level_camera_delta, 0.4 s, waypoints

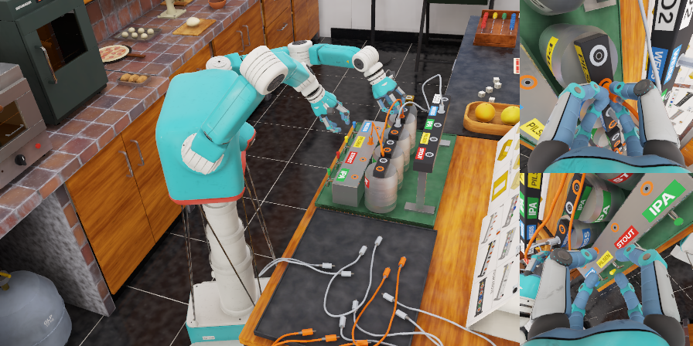R 161 895 1446, 54 84 3, -73 45 51, 36, tips 0 -25 123, 24 0 123, 0 25 123, -25 0 123. L 374 950 1575, 48 81 -35, 88 -41 25, 5, tips 0 14 121, 5 0 116, 0 -4 116, -14 0 121. Base. Camera 1138, -7 59 80, 99 11 0

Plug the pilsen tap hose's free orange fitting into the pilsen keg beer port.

R503501500500500500500i501500500m500500500r499500500 L502506500502500503495t501468473i469500468m500530468r540500457 B500500500
